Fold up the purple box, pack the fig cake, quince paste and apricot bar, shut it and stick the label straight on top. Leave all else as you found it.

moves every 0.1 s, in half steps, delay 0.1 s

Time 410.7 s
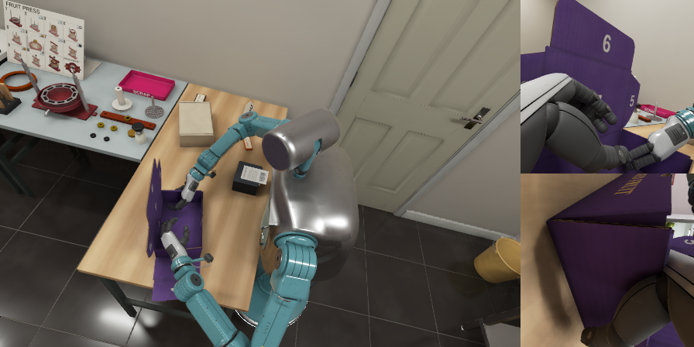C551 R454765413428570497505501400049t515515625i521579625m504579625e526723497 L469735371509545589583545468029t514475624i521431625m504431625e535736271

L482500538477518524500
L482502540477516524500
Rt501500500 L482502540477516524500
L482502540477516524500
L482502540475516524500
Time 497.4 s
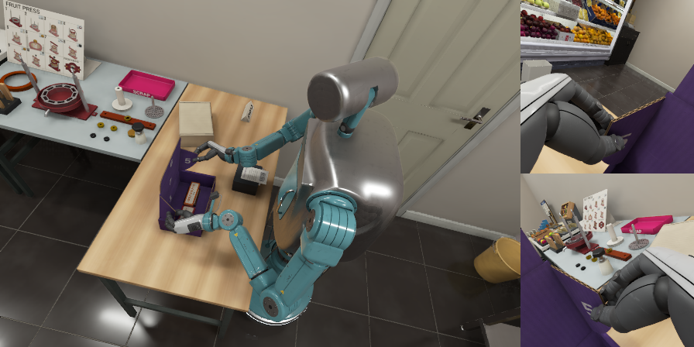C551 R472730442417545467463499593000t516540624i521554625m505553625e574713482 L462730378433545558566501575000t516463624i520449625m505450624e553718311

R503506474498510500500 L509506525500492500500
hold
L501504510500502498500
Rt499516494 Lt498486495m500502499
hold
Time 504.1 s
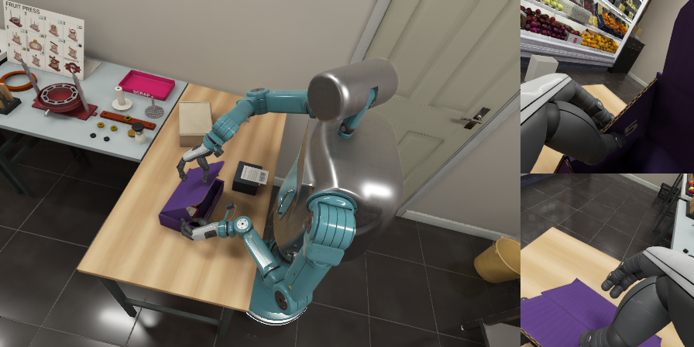C551 R477712403507592461402514516057t515511624i521583625m504583625e529680483 L472746380427535558563502578000t518462623i522449625m504450624e561720313

R531544491503500514500
R529548495504500523500
R520554498505502531500
R510552499504502535500
R500548502504500535500t497499500
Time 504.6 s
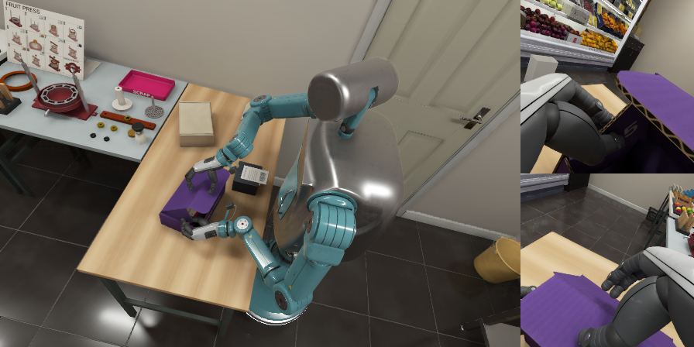C551 R483722401489593464401495516055t517512624i521583625m504583625e534688483 L472746380427535559563502578000t517462623i521449625m505450624e561720313

R490544503505500531500t497498500
R479540504506500523500
R475534505503500514500t497499500e508508499
R475526505502500504500
R481516506t497502500
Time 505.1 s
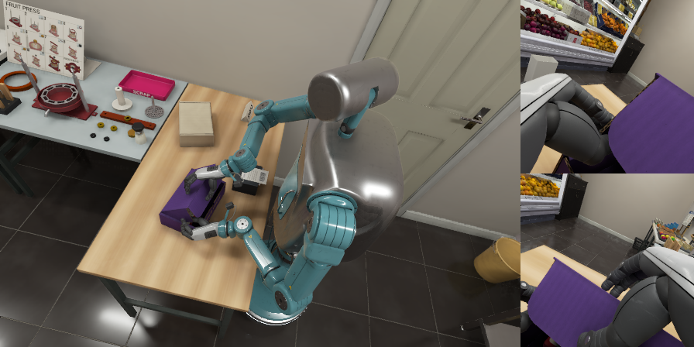C551 R480731401472590466404476515059t516508624i521583625m504583625e540695483 L472746380427535559563502578000t517462623i521449625m505450624e561720313

R487510505
Rt497503500
Rt497504500
hold
R495504506500502500500t498501500i500504500m500504500
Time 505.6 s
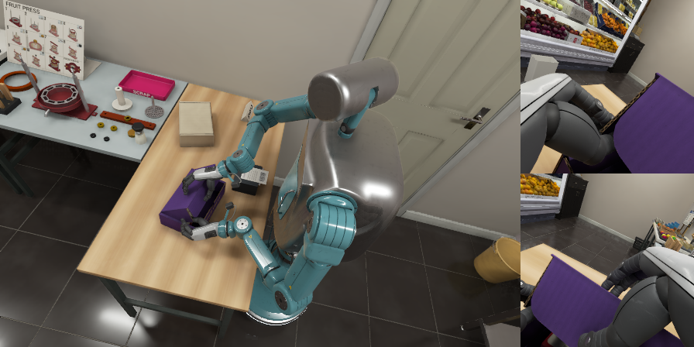C551 R479732401472590466404476515059t515508624i521583625m504583625e540694483 L472746380427535558563501578000t517462623i521449625m504450624e561720313

R493504505500504498500t498495500i500508500m500508500
R493504507499506494500t498494500
R493506509499510488500t498495500
R493506511500514484500t498498500
R491506511498516482500
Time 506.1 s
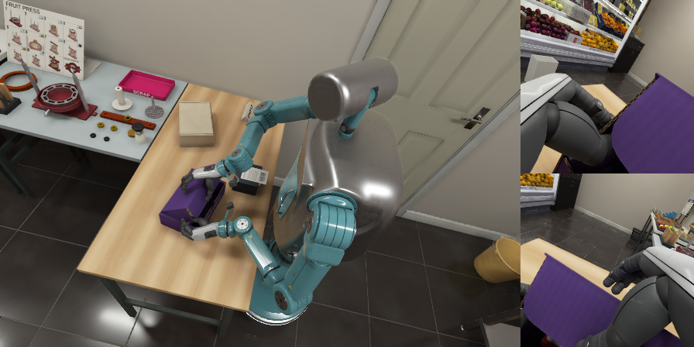C551 R478733403476591467404483521074t515501624i521590625m504590625e539695482 L472746380427535558563501578000t517462623i521449625m504450624e561720313

R491506509498516482500
R491508511498514482500t498503500
R491508509498512482500t498505500
R491508507498510484500
R491508507499506488500t499507500
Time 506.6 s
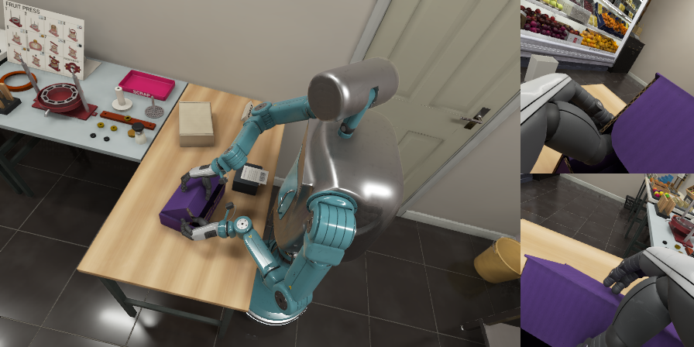C551 R477734405488594467406499533078t515498624i521590625m504591625e537694479 L472746380427535558563501578000t517462623i521449625m504450624e561720313

R493508505499502492500t499508500
R494508503t499509501m499499501
Rt499508501
Rt500509501m499498501
Rm499497500
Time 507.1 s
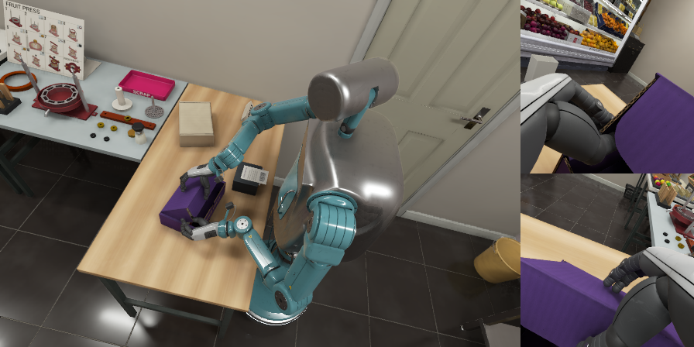C551 R477735405491594467406504535076t514501624i521590625m504593625e536694478 L472746380427535558563501578000t517462623i521449625m504450624e561720313

hold
Rt500508500m499496500
hold
hold
Rm499495500
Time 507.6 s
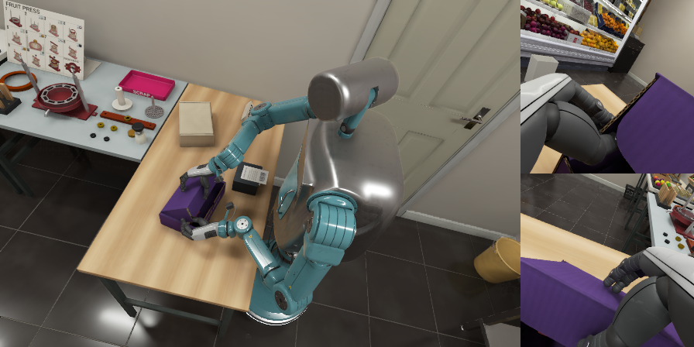C551 R477735405491594467406503535073t514503624i521590625m504593625e536694478 L472746380427535558563501578000t517462623i521449625m504450624e561720313

Rt501506500i500498500m499498500 Lt502473488i498519490m500508496
Rt501507500i500495500 L504524500t500490497i499507497m500503499
Rt501508500i500495500m500497500 L504520498498502496500t500501500i500499500m500499500
L506512497t500501500i501499500
R498504500500500500500 L509502493498500498500t500502500i500499500m500497500
R500504498500500502500t500505500m499498500 L513496489500500500500i500498499m500497500
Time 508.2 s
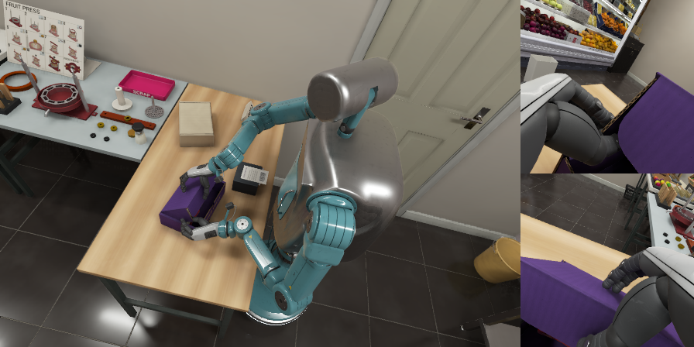C551 R476735405491594467406503535070t515504624i521586625m505592625e536694478 L472746380427535559563501577001t518464624i521447626m505449624e561720313

Rt500503500i500501500m499499500 L516490486t499504500i500494500m500492501
R500504498500500502500t500502500 L520490480500500500500t498504500i500493500m500493501
R500504498502500502500t500501500i500501500m500499500 L525494472t497504500m500494501
R502506498502500502500i500501500 L518494460e513484457
R504508498502500504500i500501500 L509492449500502500500i500499500e506478446
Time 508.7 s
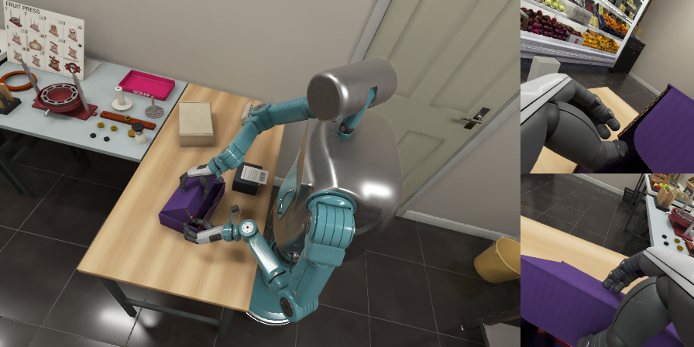C551 R476735405489594468406501535071t515504624i521587625m504593625e537694478 L477744375427536558563502578015t516470624i521440625m505441624e566718307

R506516497503500510500 L496486441498508500500t500498500e497470433
R510522497506500517500t499502500i500501500 L488480440496514498500t500497500e498464427
R511522495508500519500t499502501 L482472444495524493500e496456423
R511520495506500517500 L481470452495532491500t500498500e490446421
R506514497503498510500m500499500 L479468456493534493500e480438421
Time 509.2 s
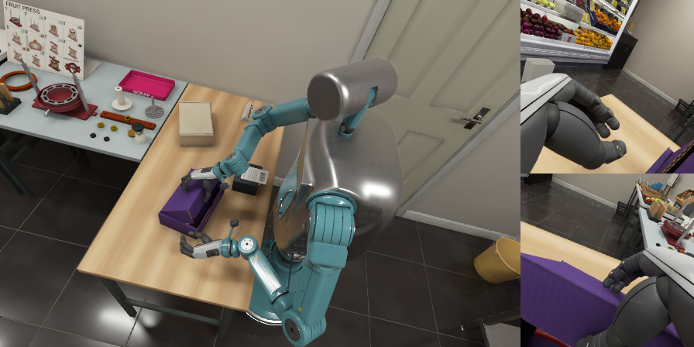C551 R478738405479594472407490535073t515503624i521588625m505593625e539697477 L477740361434539565571502571014t515468624i521440625m505440625e566710290

Rt499505500i500499500 L480470460493532493500e475436429
R502506498t500509500i500496500m500497500 L485476468495526493500e478446445
R502506498500500500500 L490482479496518496500e486462464
Rm500496501 L493490489e494480483
L496498496500502500500
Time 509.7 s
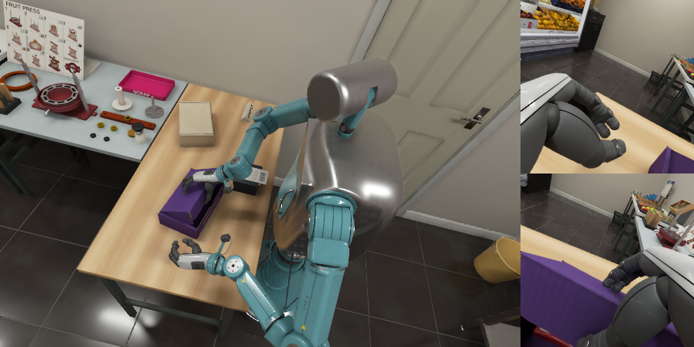C551 R478739404475593473407485535071t515504624i521588625m505594625e540698477 L473733352455546577586500551013t515467624i521440625m505440625e561696274

hold
Rt499505500i500498500
Rt499503500i500499500m499497500
R502508498500498500500t499502500i500500501m499498500
R504512498501500506500
R506520499505500511500t499501500e506508497
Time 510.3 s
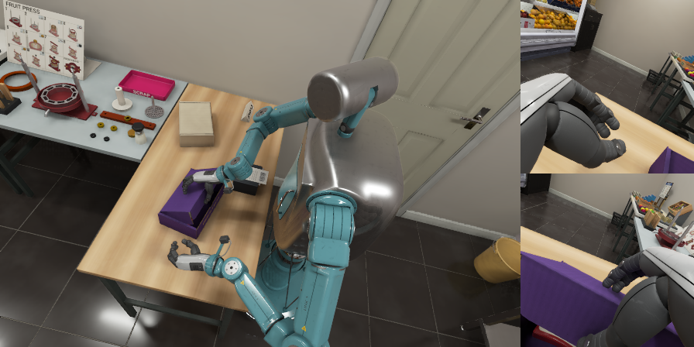C551 R478739404474593473408484535071t515505624i521588625m504593625e540698477 L473733352456546577587500550013t515467624i521440625m505440625e560695273

R508528497506500515500t499502500e509512493
R506528497506500515500t499506501i500497500m500496501
R506522497503500510500t500508501
R504516498501498506500 L500500500
Ri499497500m500495500
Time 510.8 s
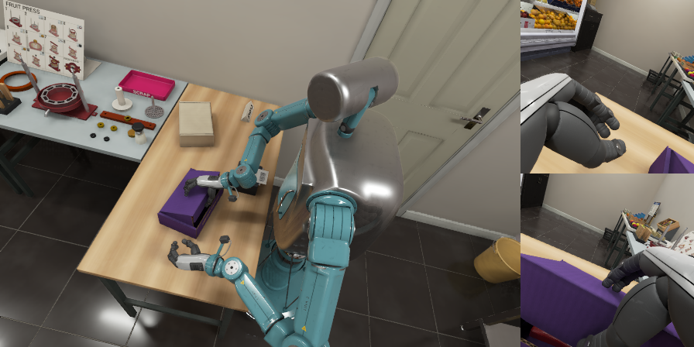C551 R479743404462590478411471534072t514504624i522588626m505594625e543701475 L473733352456546577587500550013t515467624i521440625m505440625e560695273

hold
hold
hold
R502508498499500494500t500504500i500498500m500496500
R504508498497500492500t500501500i500499500m500499500
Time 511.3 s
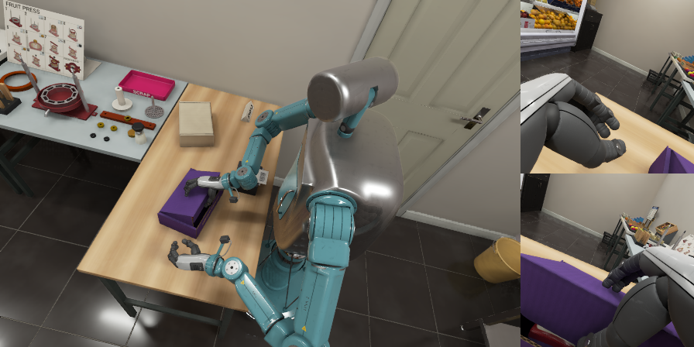C551 R479744404460589478411469534070t514505625i521587626m505594625e543701475 L473733352456546577587500550013t515467624i521440625m505440625e560695273

R506510499495498487500t500499500i500501500m500501500
R508510499495498485500t500499500i500501500m500501500
R510510497496498483500t500499500i500502500m500501500
R510508497496500481500t500500501i500502500m499500500
R511508495498500482500t500496500i499507500m499502501
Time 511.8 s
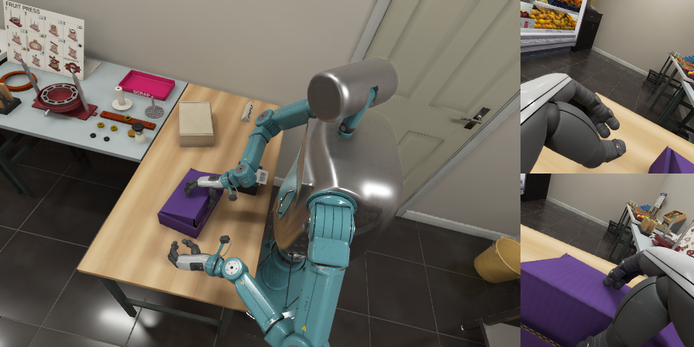C551 R481745404469592476408479534080t514500624i522591625m506600624e543701476 L473733352456546577587500550013t515467624i521440625m505440625e560695273

R513508493498500480500t501495500i499507500m498501501
R515508494501500476500m498500502
R513510493501500474500t501498500i500501500e483490490
R511516493503500472500m498496501
R511518493505500474500m498494501
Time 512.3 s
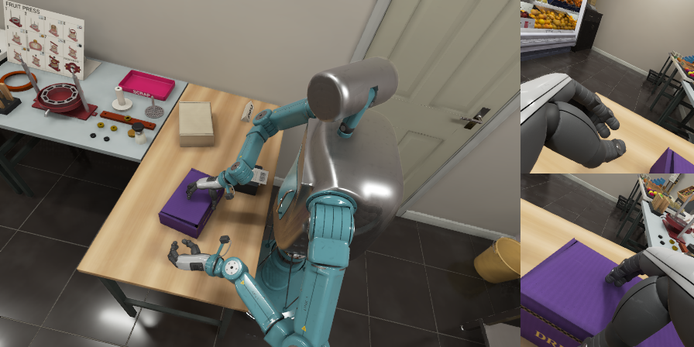C551 R484746403486596476406495535092t515495625i521599625m505605625e540700474 L473733352456546577587500550013t515467624i521440625m505440625e560695273

R509518495504498482500
R507518495501498488500m499494501
R506522497
R506524499m499492502
Rm499492502
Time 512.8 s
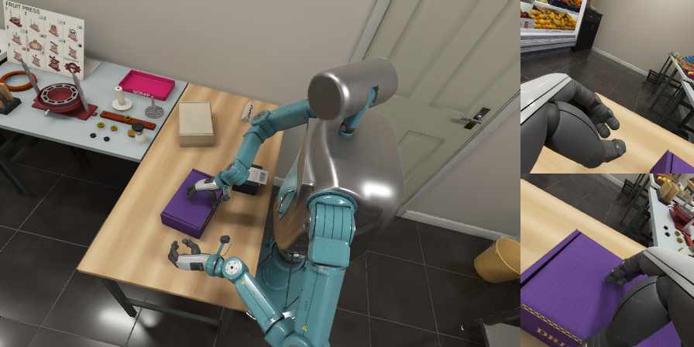C551 R485747402494598480406502535091t515495625i521598626m504604624e538699471 L473733352456546577587500550013t515467624i521440625m505440625e560695273

Rm499491503
hold
R510522497m499490503
hold
R508518497m499489503
R508508497m499488503
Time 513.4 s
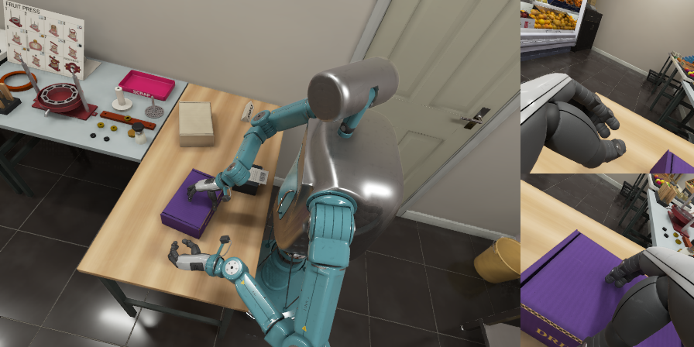C551 R485747402493598480406501535091t515495625i521598626m504604625e538699471 L473733352456545577587500550013t515467624i521440625m505440625e560695273

R508488499
R506462499497500492500m499490502
R502442498m500497500e481480506
R500442498m501504498
R500460500m501505498
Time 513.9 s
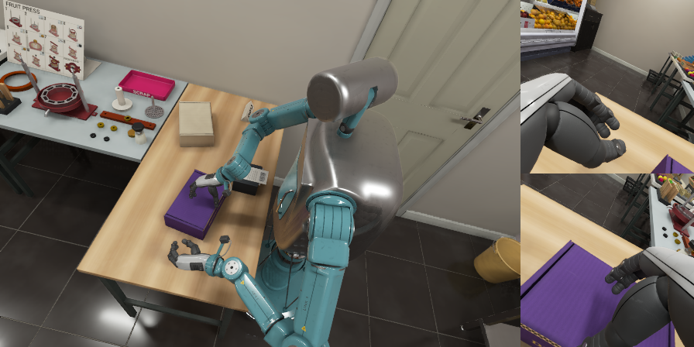C551 R486739402497598479406505535085t515496625i521598626m503593627e536697472 L473733352456546577587500550013t515467624i521440625m505440625e560695273

Rm501504499
hold
R500500500m500501500
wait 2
B497507500
B492520500
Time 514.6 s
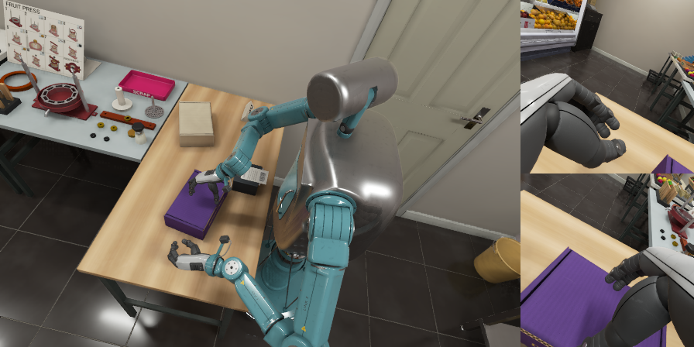C551 R486735402498598479406505535088t515496625i521598626m504598626e534695472 L473733352456546577587500550013t515467624i521440625m505440625e560695273

B486535500
B482546500
B479551500
B479551500
B481548500
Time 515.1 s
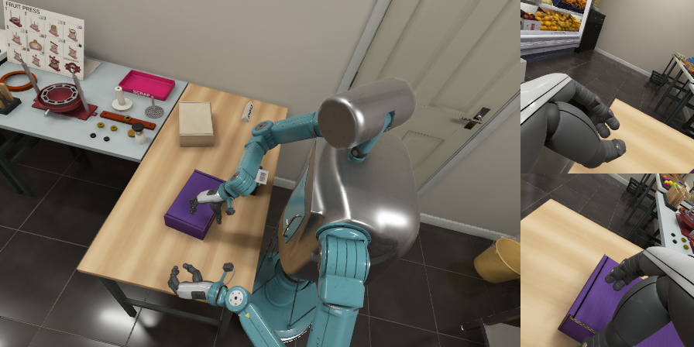C551 R491735378498598479406505535088t515496625i521598626m504598626e539695452 L478733328456546577587500550013t515467624i521440625m505440625e565695253

B484540500
B489527500
B495513500
hold
hold
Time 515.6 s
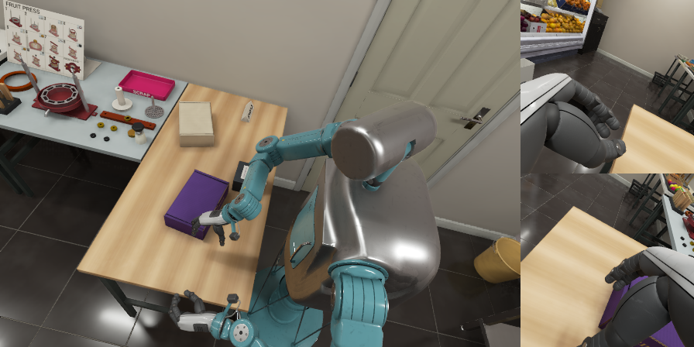C551 R495735361498598479406505535088t515496625i521598626m504598626e543695432 L481733311456545577587500550013t515467624i521440625m505440625e569695233

hold
hold
hold
hold
R504502517502500502500i500499500
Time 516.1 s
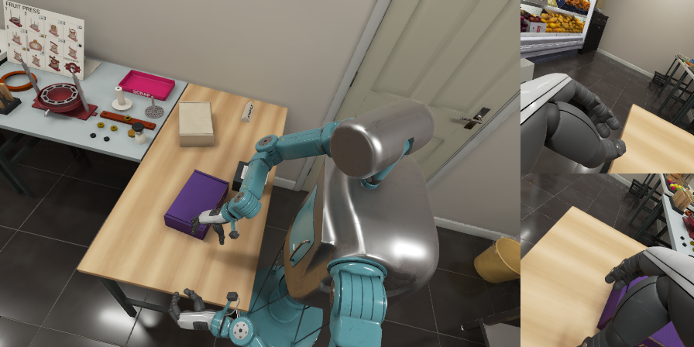C551 R494735362498598479406505535088t515496625i521598626m504598626e543695433 L481733312456546577587500550013t515467624i521440625m505440625e569695234

R512502537503498506500t500506500i500494500m500494500
R521504565507498513500t500511500i500489500m500489500
R527506585510498517500t500510500i500489500m500489500
R532506598510498517500t500510500i500489500m500488500e551484588
R533506602510498517500t500510500i500489500m500488500e559476591
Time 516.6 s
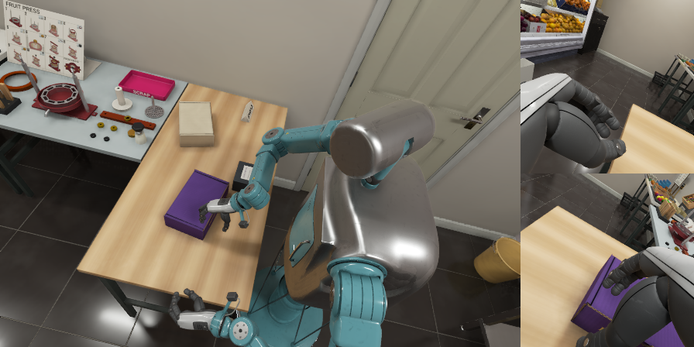C551 R499736377488598484406494533066t515506625i521587626m504587626e549695444 L481733312456545577587500550013t515467624i521440625m505440625e569695234

R532506602510498519500t500509500i500489500m500488500e567474588
R534508600512496519500t500509500i500495500m500494500e574472582
R540508597512496517500t500503500m500499500e579468575
R551506590512498517500t500508499i500492499m500496499e584466565
R566506577510498519500t500501500i500497500m500498500e587466555
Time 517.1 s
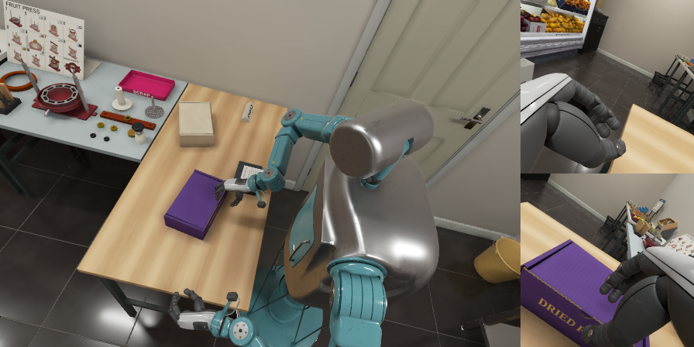C551 R508737404472596493408475529043t515517625i521576626m504575626e567688466 L481733312456546577587500550013t515467624i521440625m505440625e569695234

R579506569510498519500t500506499i500496499m500497499
R586506563512498519500t499500500i500502500m500501500
R588506562512498519500t499500500
R590508562512498519500t500499500m500501500
R590506562510498519500
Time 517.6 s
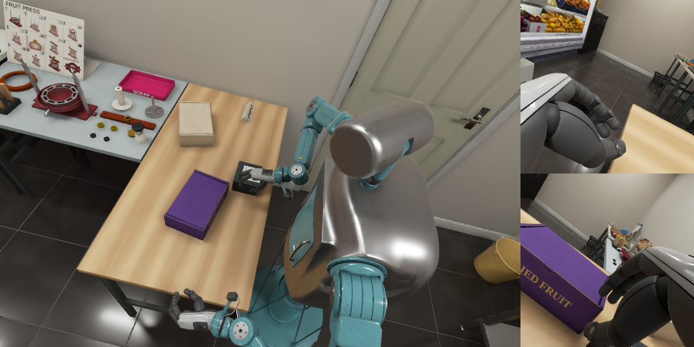C551 R529738422456590502413457523037t515521624i521573625m504574625e590678478 L481733312456545577587500550013t515467624i521440625m505440625e569695234

R588506562510498519500
R588506562512496519500
R586506559512496517500
R583506555510498517500
R564504543508498515500
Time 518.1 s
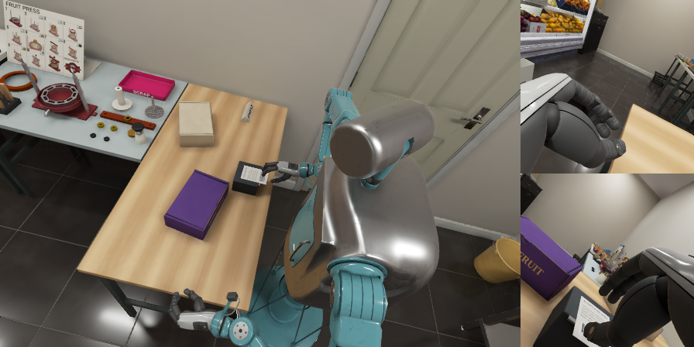C551 R552739438442581509421441516038t515521624i521573625m504574625e605667482 L481733312456546577587500550013t515467624i521440625m505440625e569695234

R543502531505498511500
R520502516504500504500
hold
hold
hold
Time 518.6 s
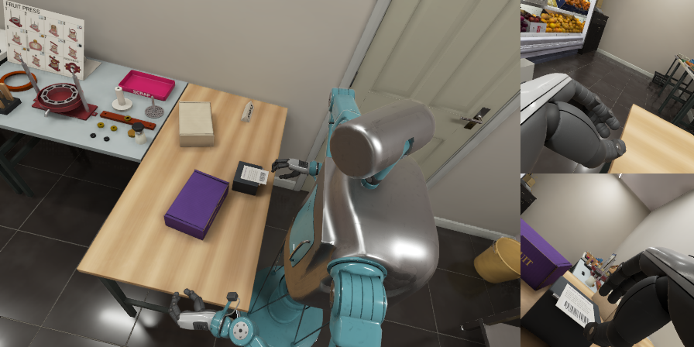C551 R560740443437577511424436513038t515521624i521573625m504574625e608665482 L481733312456546577587500550013t515467624i521440625m505440625e569695234

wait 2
R494510501501500506500t500505500i500496500m500496500
R488520503503500514500
R477534506503500524500i500496500m500496500e478562482
R469544507505500533500t500504500i500496500m500496500
R461544508507502533500i500496500m500496500
